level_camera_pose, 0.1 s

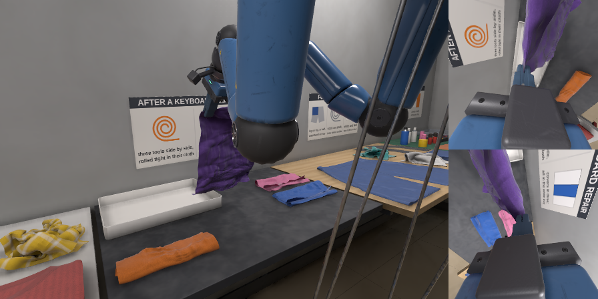R 121 3 843, -32 77 56, -39 -64 66, 2. L -50 28 741, -33 77 55, 39 64 -66, 3. Base. Camera 388, -1 20 98, 100 4 0
R530501461468577556461436566002 L488507435467577555539564434003 B500500500

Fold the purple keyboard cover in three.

R530501461468577556461436566003
